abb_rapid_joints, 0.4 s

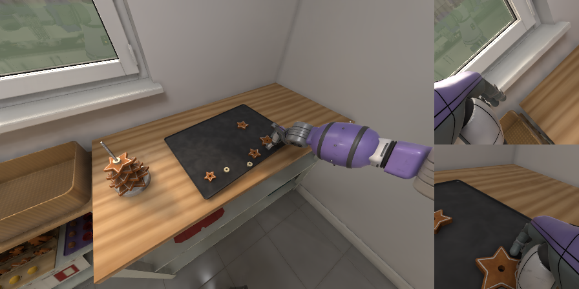R joints 80 58 -85 87 32 -42 103, 593 -317 10, 25 32 -91, 79 -62 0, 32, tips 15 14 109, 16 79 109, 6 43 74, -10 41 66. L joints 91 87 -41 105 80 -86 26, 440 447 345, 0 -1 -100, -99 -17 0, 96, tips 15 12 123, 21 -106 124, 4 -106 125, -13 -107 122. Torso joints 478. Base. Camera 142 -10 508, 68 -9 -73, -13 -99 0
T_ROB_R: MoveAbsJ [79.6,58.0,-84.7,87.4,32.4,-42.2,102.9], vmax, fine, tool0;
T_ROB_R: g_MoveTo 32.0;
T_ROB_R: Set_thumb [15.4,14.3,108.6];
T_ROB_R: Set_index [15.9,79.3,109.3];
T_ROB_R: Set_middle [6.3,43.5,74.0];
T_ROB_R: Set_ring [-10.0,40.6,65.5];
T_ROB_L: MoveAbsJ [90.9,86.5,-40.7,105.1,80.1,-86.2,25.9], vmax, fine, tool0;
T_ROB_L: g_MoveTo 96.0;
T_ROB_L: Set_thumb [15.1,12.0,123.1];
T_ROB_L: Set_index [21.1,-105.7,124.2];
T_ROB_L: Set_middle [4.0,-106.2,125.3];
T_ROB_L: Set_ring [-12.5,-106.9,121.5];
Set_torso [477.8];
Set_base [0.0,0.0,0.0];

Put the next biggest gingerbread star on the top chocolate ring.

T_ROB_R: MoveAbsJ [78.3,57.1,-84.4,86.1,30.9,-41.3,103.8], vmax, fine, tool0;
T_ROB_R: g_MoveTo 24.4;
T_ROB_R: Set_thumb [16.4,19.3,106.7];
T_ROB_R: Set_index [16.2,74.7,107.5];
T_ROB_R: Set_middle [6.3,43.5,73.6];
T_ROB_R: Set_ring [-10.0,40.4,65.2];
T_ROB_L: MoveAbsJ [90.9,86.5,-40.7,105.0,80.0,-86.3,25.9], vmax, fine, tool0;
